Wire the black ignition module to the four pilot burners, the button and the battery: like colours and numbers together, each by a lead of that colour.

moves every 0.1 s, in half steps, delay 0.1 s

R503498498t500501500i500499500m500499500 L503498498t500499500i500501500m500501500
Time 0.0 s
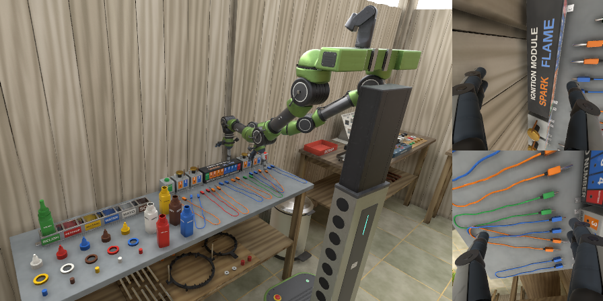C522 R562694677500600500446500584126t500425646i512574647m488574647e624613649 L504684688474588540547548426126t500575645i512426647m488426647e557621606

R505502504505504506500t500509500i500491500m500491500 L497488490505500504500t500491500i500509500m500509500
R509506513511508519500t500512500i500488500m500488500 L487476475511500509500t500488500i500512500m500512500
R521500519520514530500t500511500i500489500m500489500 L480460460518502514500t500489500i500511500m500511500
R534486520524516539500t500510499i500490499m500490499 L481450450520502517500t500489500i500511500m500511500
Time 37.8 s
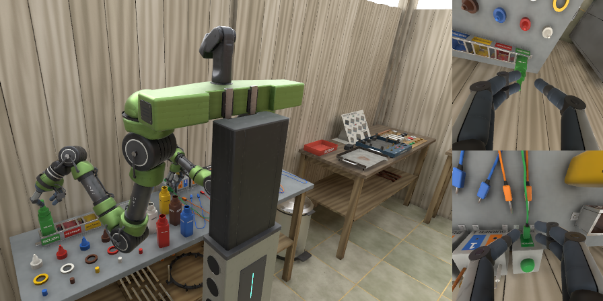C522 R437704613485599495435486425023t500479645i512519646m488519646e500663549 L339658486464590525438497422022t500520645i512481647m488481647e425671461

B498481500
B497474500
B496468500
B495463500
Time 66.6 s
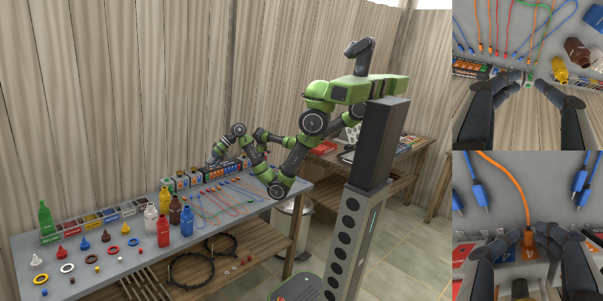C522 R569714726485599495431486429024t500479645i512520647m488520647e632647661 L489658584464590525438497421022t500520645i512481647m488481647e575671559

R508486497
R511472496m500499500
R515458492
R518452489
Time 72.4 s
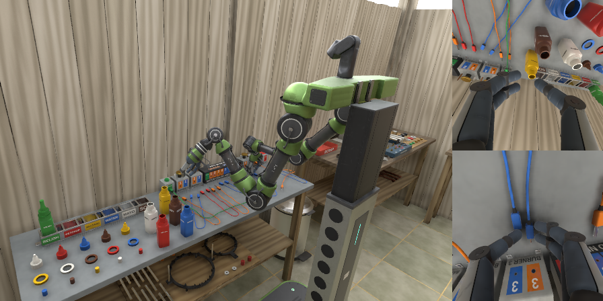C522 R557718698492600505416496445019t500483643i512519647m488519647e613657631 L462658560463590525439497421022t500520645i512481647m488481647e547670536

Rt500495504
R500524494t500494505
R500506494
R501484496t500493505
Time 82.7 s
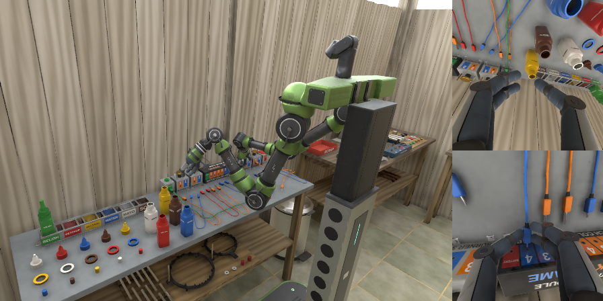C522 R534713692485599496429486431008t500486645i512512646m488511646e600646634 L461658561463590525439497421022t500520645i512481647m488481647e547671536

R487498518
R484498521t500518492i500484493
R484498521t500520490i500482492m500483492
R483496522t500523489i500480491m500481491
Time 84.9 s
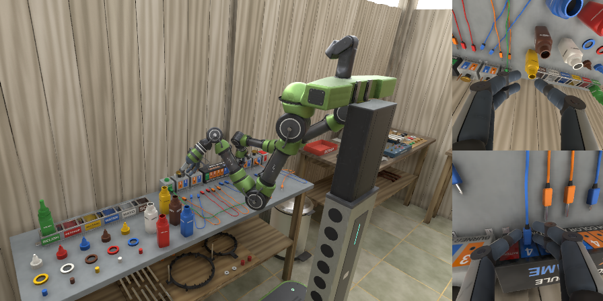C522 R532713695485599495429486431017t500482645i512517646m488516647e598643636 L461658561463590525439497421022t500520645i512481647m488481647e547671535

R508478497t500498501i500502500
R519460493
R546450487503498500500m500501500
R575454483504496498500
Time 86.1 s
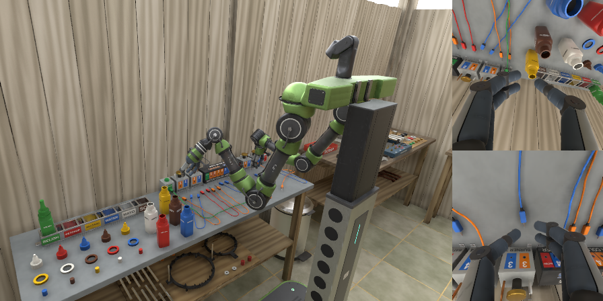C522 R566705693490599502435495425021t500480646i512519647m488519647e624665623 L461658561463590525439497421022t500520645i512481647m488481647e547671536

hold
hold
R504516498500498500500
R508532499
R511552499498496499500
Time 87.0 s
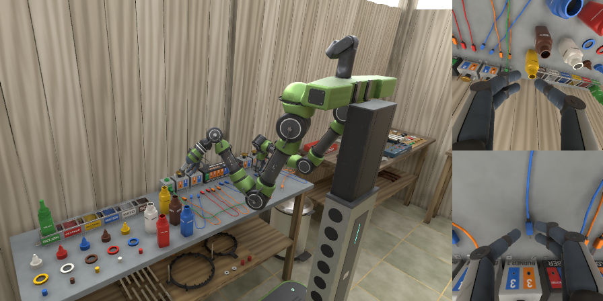C522 R568716693491600501436495423021t500480646i512519647m488519647e626666622 L461658561463590525439497421022t500520645i512481647m488481647e547671536

R503534500
R501520498
hold
R501506498
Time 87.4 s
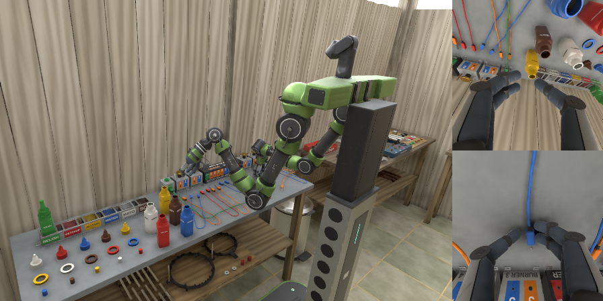C522 R568721694491600501436495423021t500481645i512519647m488519647e627666622 L461658561463590525439497421022t500520645i512481647m488481647e547670536

hold
hold
R496506499t500498501
R490504499
hold
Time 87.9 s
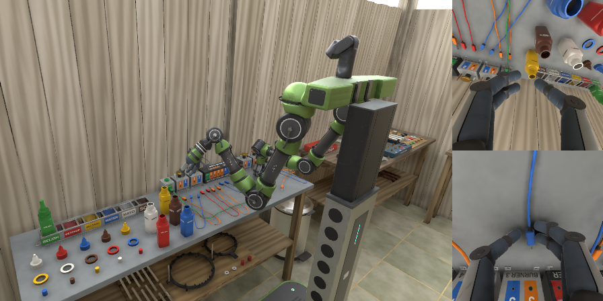C522 R567721694491600502436496423021t500480645i512519647m488519647e626666622 L461658560463590525439497421022t500520645i512481647m488481647e547670536

R494506500
R498506499499498502500
Rt500498501
hold
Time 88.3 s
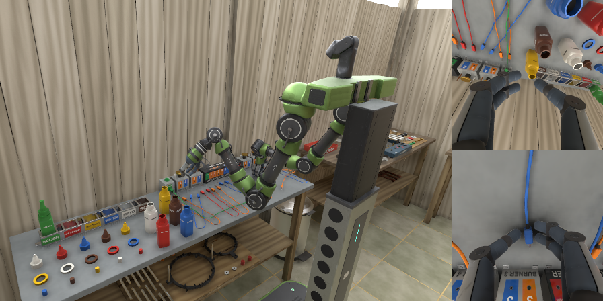C522 R566721694491600502436496423021t500480645i512519647m488519647e625666623 L461658561463590525439497421022t500520645i512481647m488481647e547670536

Rt500503501i500496500m500496500
Rt500504500i500495500m500495500
Rt500505500i500495500m500495500
Rt500505500i500495500m500495500
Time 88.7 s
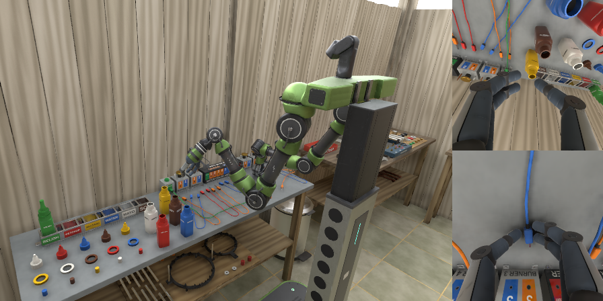C522 R566721694491600502437496423014t500483645i512514647m488514647e625666623 L461658561463590525439497421022t500520645i512481647m488481647e547670536

Rt500505500i500495500m500495500
Rt500505500i500495500m500495500
Rt500501500i500499500m500499500
Rt500510496i500493497m500493497
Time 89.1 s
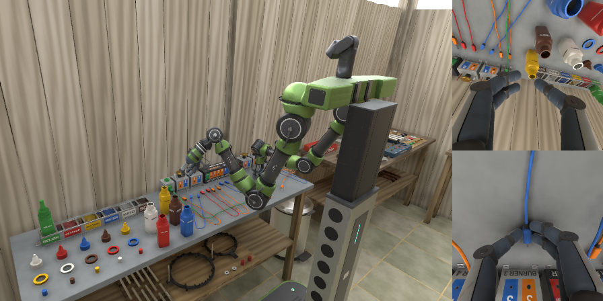C522 R566721694491600502437496423010t500484646i512512647m488512647e625666623 L461658561463590525439497421022t500520645i512481647m488481647e547670536

Rt500520490i500485493m500485493
Rt500527486i500480490m500480490
R503502497i500480490m500480490
R505490497t500524487
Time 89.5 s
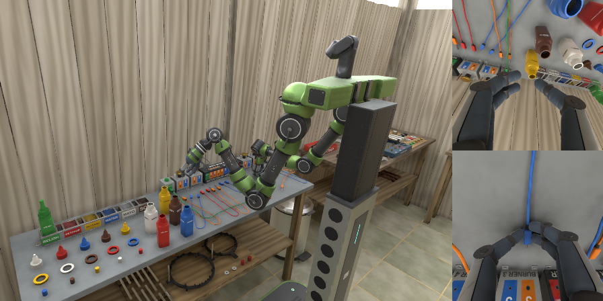C522 R566722694491600501437495423006t500487644i512510646m488511646e625666623 L461658561463590525439497421022t500520645i512481647m488481647e547671536

R508476494
R514458491t500521489i500482492m500482491
R516450488t500516493i500486494m500486494
R516456488
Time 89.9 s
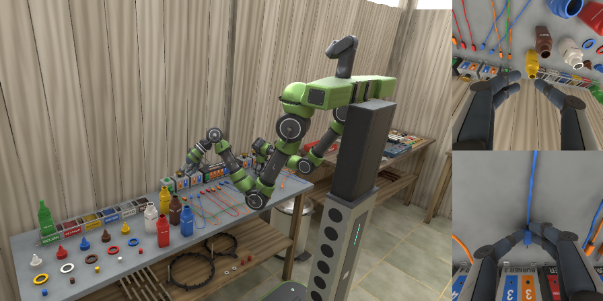C522 R568715692490600501437495423006t500487644i512510646m488511646e627667621 L461658561463590525439497421022t500520645i512481647m488481647e547671536

R514466491i500486494
R508482494
hold
hold
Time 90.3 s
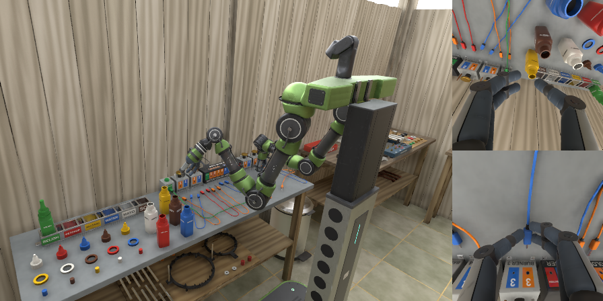C522 R569712691490600501437495423006t500487644i512510646m488511646e628667620 L461658561463590525439497421022t500520645i512481647m488481647e547671536

hold
hold
R508484512
R515472529
R525464556496502505500
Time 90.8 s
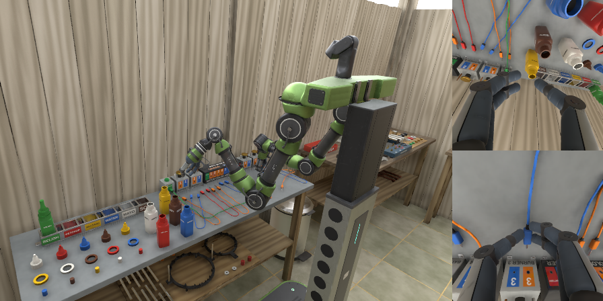C522 R570710693490600501437495423006t500487644i512510646m488511646e628667622 L461658561463590525439497421022t500520645i512481647m488481647e547670536

R532468576492502509500
R541476596488504514500
R547488604484506518500
R549496609482506521500
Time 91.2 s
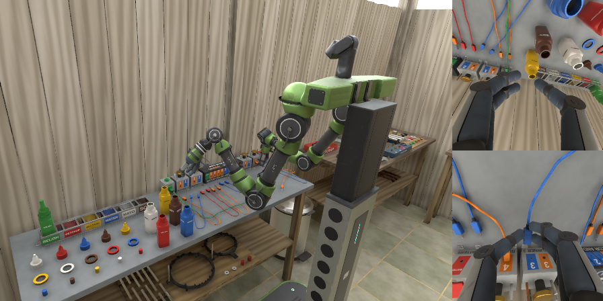C522 R577706711482598493436483425006t500487644i512510646m488511646e627663632 L461658561463590525439497421022t500520645i512481647m488481647e547671536

R544504605482506521500t500518491i500485493m500484493
R529518586487504515500t500520490i500483492m500482492
R513534564492504509500t500523488i500481491m500481491
R498540538t500524487i500480490m500480490
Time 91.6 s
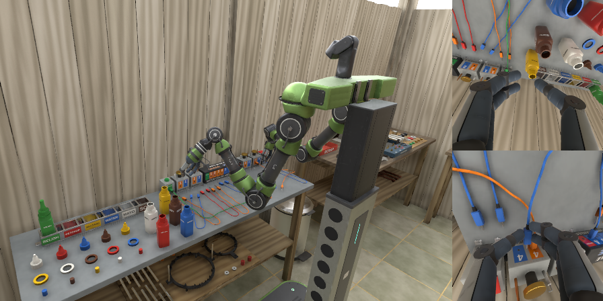C522 R581710725473595485436471429006t500488644i512510646m488511646e628656645 L461658561463590525439497421022t500520645i512481647m488481647e547671536

R492534522
R492520509502500501500
R499510502t500521489i500482491m500481491
Rt500516493i500486494m500485494
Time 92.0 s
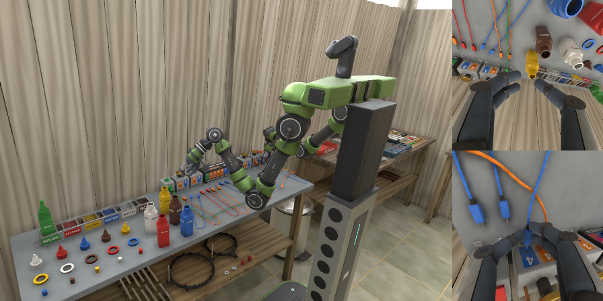C522 R580714727473595485436471429006t500488644i512510646m488511646e627654648 L461658561463590525439497421022t500520645i512481647m488481647e547671536

hold
R501498498
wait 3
R498498499
hold
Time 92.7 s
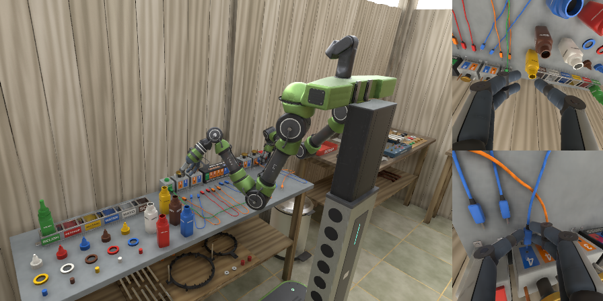C522 R580714727473595486436471429006t500488644i512511646m488512647e627654647 L461658561463590525439497421022t500520645i512481647m488481647e547671536

hold
hold
R496496505
R491494511
R487494515
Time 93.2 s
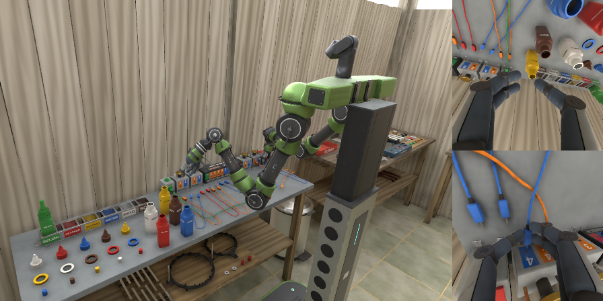C522 R579714728473595486436471429006t500488644i512511646m488512647e626653648 L461658561463590525439497421022t500520645i512481647m488481647e547671536

R486496517
R486498517
R484498518
R483498520t500519491i500484493m500483492
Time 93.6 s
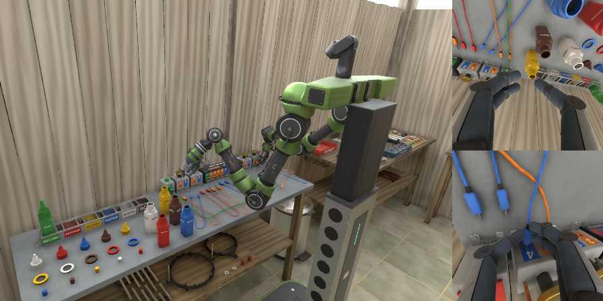C522 R577713731473595485436471429006t500488644i512511646m488511647e624649652 L461658561463590525439497421022t500520645i512481647m488481647e547671536

R482496521t500521489i500482491m500481491
Rt500524487i500480490m500479490
hold
R496496505t500523488
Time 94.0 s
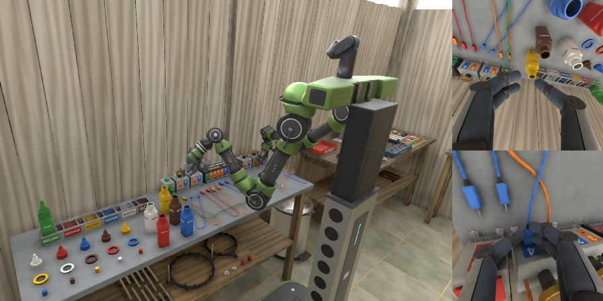C522 R576714732473595484436470429006t500488644i512511646m488512647e622646654 L462658560463590525439497421022t500520645i512481647m488481647e547670536

R504496495
R504496493
hold
hold
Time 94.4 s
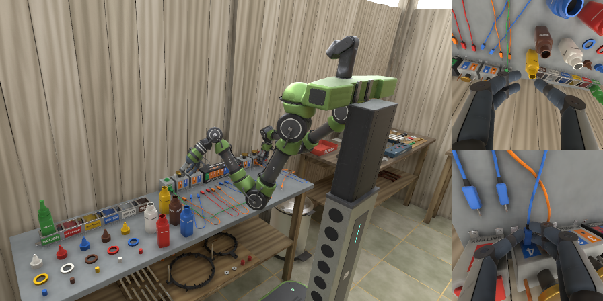C522 R576713732473595485436471429006t500488644i512510646m488511647e623649652 L461658561463590524439497421022t500520645i512481647m488481647e547670536

hold
hold
Rt500523488m500480490
Rt500516492i500487494m500486493
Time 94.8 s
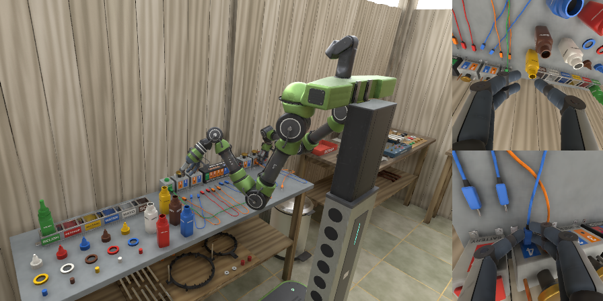C522 R576713732473595486436471429006t500488644i512510646m488511646e623649652 L461658561463590525439497421022t500520645i512481647m488481647e547671536

Rt500503499i500499499m500498498
Rt500493502i500508501m500507500
Rt500492501i500509500m500508500
Rt500492501i500509500m500508500
Rt500496500i500504500m500504500
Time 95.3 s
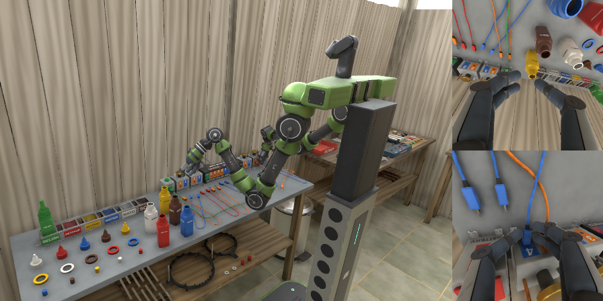C522 R576713731473595486436471429023t500479645i512519646m488519646e624649652 L461658561463590525439497421022t500520645i512481647m488481647e547671535

Rt500499500m500501500
R504496498t500501500i500499500
R513478498
R518460492
R505450470501500498500
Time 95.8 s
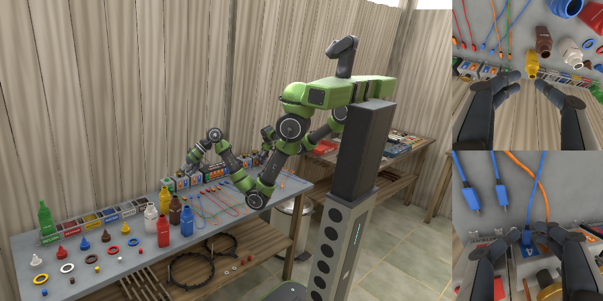C522 R577711731472595486436471429022t500479645i512519646m488520646e625650651 L461658561463590525439497421022t500520645i512481647m488481647e547671535

R482454442504500495500
R449468416505500494500
R424484402507500492500
R408494396508500491500
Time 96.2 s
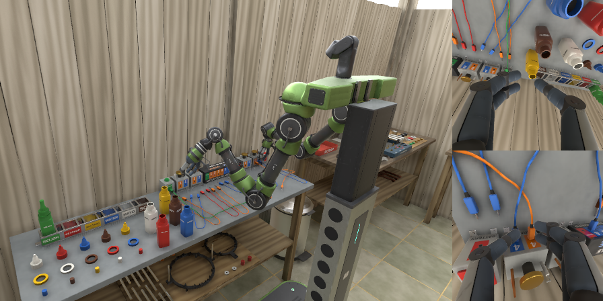C522 R573704721475596488435474429022t500480645i512519646m488520646e623656642 L462658561463590525439497421022t500520645i512481647m488481647e547671536

R403498395508500491500
R403498395508500491500
R405498396507500492500
R405498396507502492500
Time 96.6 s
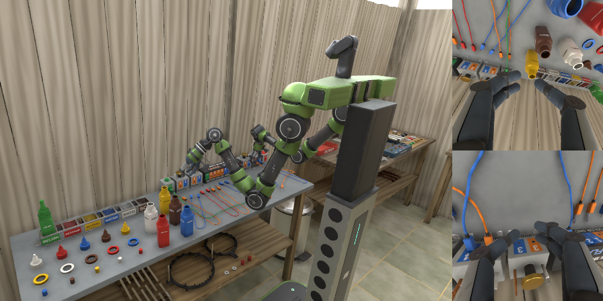C522 R555704703480598494434482427022t500480645i512519646m488520646e616657633 L461658561463590525439497421022t500520645i512481647m488481647e547671536

R405500396508502491500
R405498396508500491500
R406500397508500491500
R416498408507500492500
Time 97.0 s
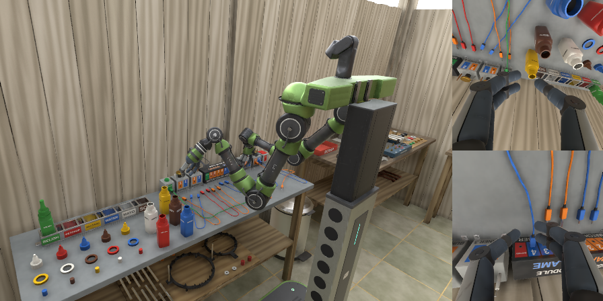C522 R539704685486599498432489427022t500480645i512519646m488520646e606655626 L461658561463590525439497421022t500520645i512481647m488481647e547671536

R428498421505502494500
R449498443
R469498463503500497500
R487498481
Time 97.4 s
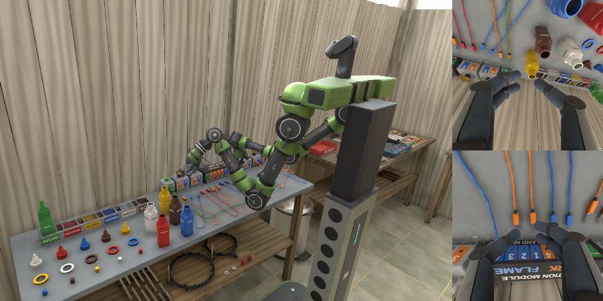C522 R526704672490599502431494428022t500480645i512519646m488520646e598651622 L461658560463590525439497421022t500520645i512481647m488481647e547671536

hold
hold
hold
hold
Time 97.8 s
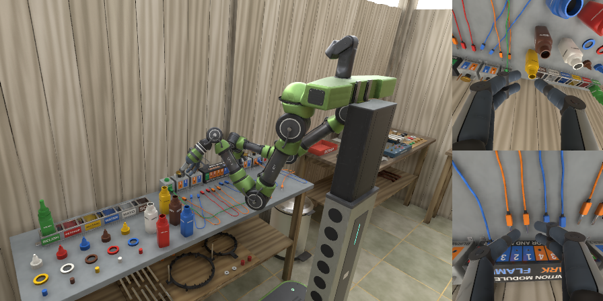C522 R525704671490600502432495427022t500480645i512519646m488520646e598650622 L461658561463590525439497421022t500520645i512481647m488481647e547671536

hold
R504498501
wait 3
R503516500
R503534500
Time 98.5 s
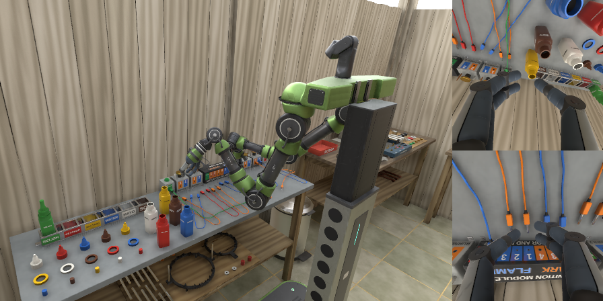C522 R525705671490599502432495427022t500480645i512519646m488520646e598650622 L461658561463590525439497421022t500520645i512481647m488481647e547671536

R504552501
R506560500
R506560500499502502500
R504554498
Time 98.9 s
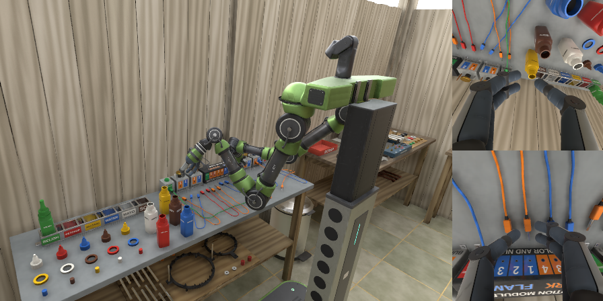C522 R525715671490600502431495427022t500480645i512519646m488520646e598650622 L461658561463590525439497421022t500520645i512481647m488481647e547671536

R503542500
R503534500
R503520500
hold
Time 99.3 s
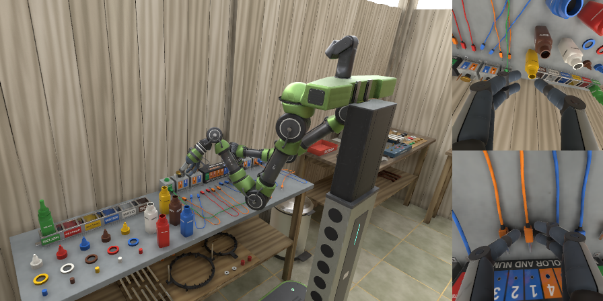C522 R525721671490599502431494428022t500480645i512519646m488520646e597649622 L461658561463590525439497421022t500520645i512481647m488481647e547670536

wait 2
Rt500499501
Rt500502501i500497500m500497500
Rt500503501i500496501m500496501
Rt500504500i500496500m500496500
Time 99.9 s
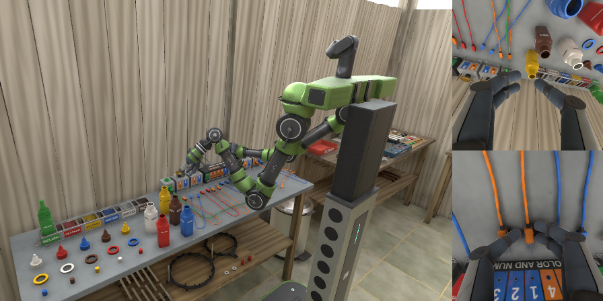C522 R525721671490599502431495428019t500481645i512517647m488518647e596649622 L461658560463590525439497421022t500520645i512481647m488481647e547670536

Rt500505500i500495500m500495500
Rt500505500i500494500m500494500
Rt500504500
Rt500500501i500499500m500499500
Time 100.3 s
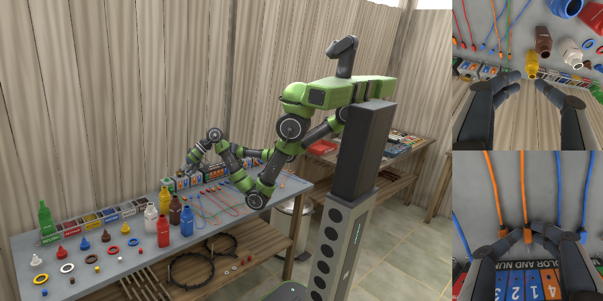C522 R525721671490599502431495428011t500484645i512513647m488513647e596649623 L461658561463590525439497421022t500520645i512481647m488481647e547670536

Rt500510496i500493497m500493497
Rt500520490i500485493m500485493
Rt500527485i500480490m500480490
R505502497t500524486i500480490
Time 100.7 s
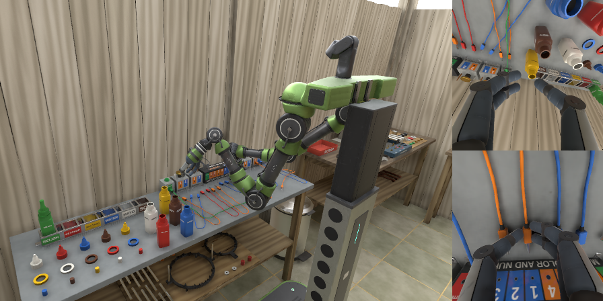C522 R525721671490599502431495428007t500487644i512511646m488512646e596649622 L461658561463590525439497421022t500520645i512481647m488481647e547671536

R507490495t500524487
R509476492t500523488
R514458491t500520490i500482492m500482492
R516450488t500515493i500486494m500486494
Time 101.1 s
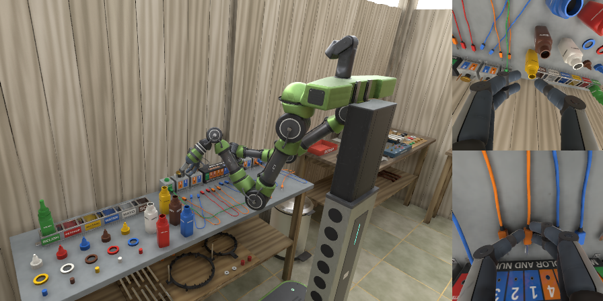C522 R526719670490599502431494428006t500488643i512511646m488512646e598651621 L461658561463590525439497421022t500520645i512481647m488481647e547671536

R516454488
R512466489
R510480495
hold
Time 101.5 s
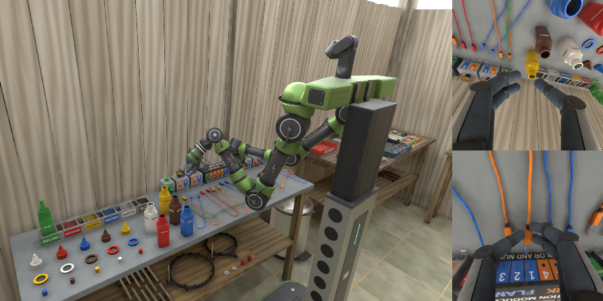C522 R528712668490599502431494428006t500488643i512511646m488512646e601654620 L461658560463590525439497421022t500520645i512481647m488481647e547671536

hold
hold
hold
R500476503506496502500
R496448507509490505500
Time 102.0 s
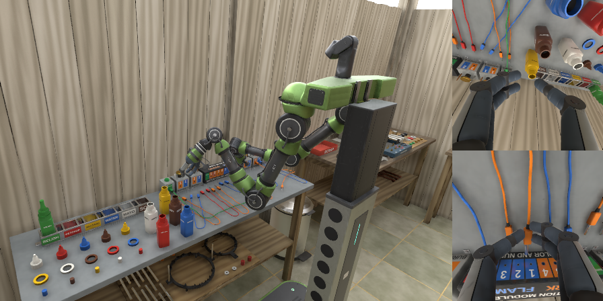C522 R528711669490599502431495427006t500488643i512511646m488512646e601654620 L461658561463590525439497421022t500520645i512481647m488481647e547671536

R494410513515484510500
R490384518518480516500
R490364521523478520500
R492354522523476522500t500518492i500484493m500484493
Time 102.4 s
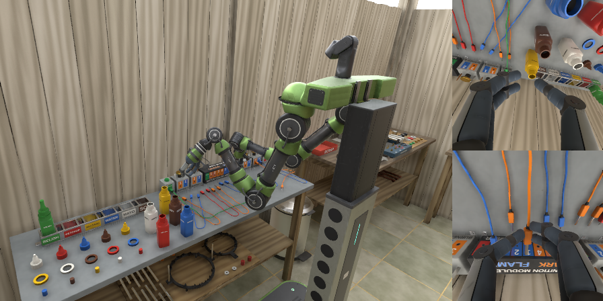C522 R526696671483598510439497421006t500488643i512511646m488512646e604656618 L461658561463590525439497421022t500520645i512481647m488481647e547671536

R496350520522478524500t500520490i500482492m500482492
R499350520520480526500t500523488i500480490m500480490
R503348518519484527500
R505348515518486529500
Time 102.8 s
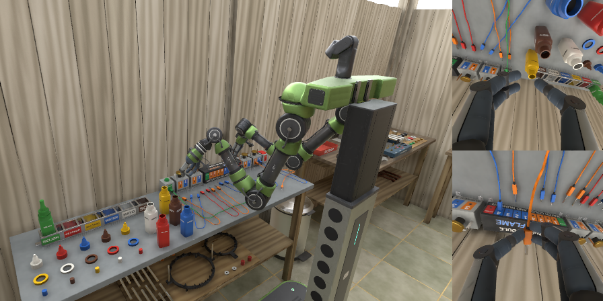C522 R524670675467592519450500413006t500488643i512511646m488512646e605657618 L461658561463590525439497421022t500520645i512481647m488481647e547671536

R508348512516486530500
R509348511515484532500
R511348509513480530500
R510348506512474532500
